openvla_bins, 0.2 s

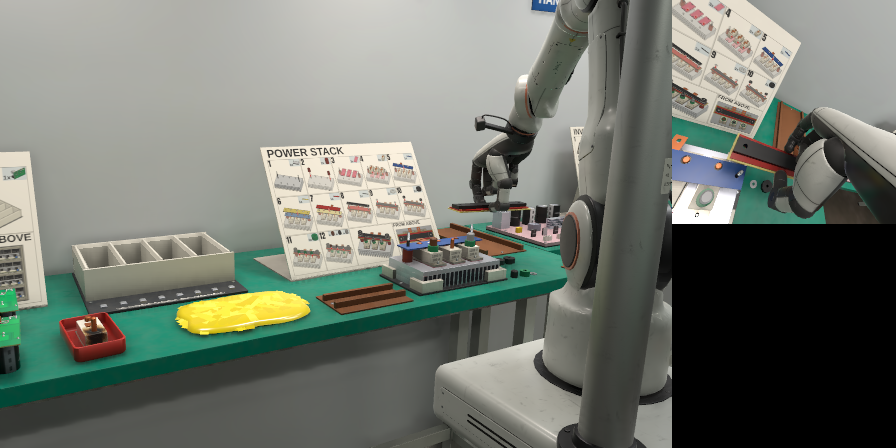R 348 -30 1366, -1 98 21, -21 -21 96, 20, tips 24 38 155, 24 96 156, 9 62 96, -14 59 85, -30 57 77. Base. Camera 398, 2 -97 -22

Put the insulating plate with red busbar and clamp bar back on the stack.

105 132 108 128 128 128 10 128 128 128 128 128 128 128 128 128 128 128 128 128 128 128 128 128 128
